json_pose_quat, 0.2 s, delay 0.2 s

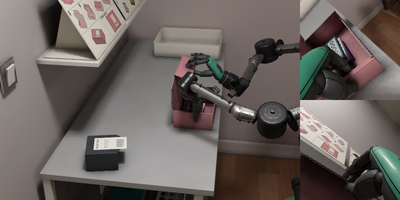R 645 -44 1015, 99 -3 -13, 13 -1 99, 1, tips 15 37 123, 21 53 126, 3 54 127, -13 52 121, -28 85 109. L 600 73 852, -1 0 -100, 16 99 0, 5, tips 15 -34 124, 21 -54 126, 4 -53 125, -13 -50 123, -28 -50 109. Base. Camera 498 1596 1706, 17 -88 -45, -98 -18 -2
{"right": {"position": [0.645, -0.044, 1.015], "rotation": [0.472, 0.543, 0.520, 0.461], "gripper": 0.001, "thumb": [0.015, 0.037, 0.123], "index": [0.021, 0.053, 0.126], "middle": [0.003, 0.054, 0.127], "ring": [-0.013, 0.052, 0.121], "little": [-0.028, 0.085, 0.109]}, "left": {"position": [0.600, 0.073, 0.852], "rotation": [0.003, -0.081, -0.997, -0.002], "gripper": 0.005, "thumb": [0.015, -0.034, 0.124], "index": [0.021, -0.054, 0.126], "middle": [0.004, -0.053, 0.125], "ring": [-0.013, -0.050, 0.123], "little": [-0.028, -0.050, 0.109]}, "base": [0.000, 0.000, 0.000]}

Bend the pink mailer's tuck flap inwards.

{"right": {"position": [0.645, -0.044, 1.008], "rotation": [0.462, 0.551, 0.528, 0.453], "gripper": 0.000, "thumb": [0.016, 0.049, 0.120], "index": [0.020, 0.042, 0.122], "middle": [0.004, 0.045, 0.122], "ring": [-0.012, 0.049, 0.120], "little": [-0.027, 0.085, 0.109]}, "left": {"position": [0.600, 0.073, 0.851], "rotation": [0.004, -0.079, -0.997, -0.002], "gripper": 0.000, "thumb": [0.017, -0.051, 0.119], "index": [0.020, -0.044, 0.123], "middle": [0.004, -0.052, 0.125], "ring": [-0.012, -0.043, 0.119], "little": [-0.028, -0.049, 0.109]}}
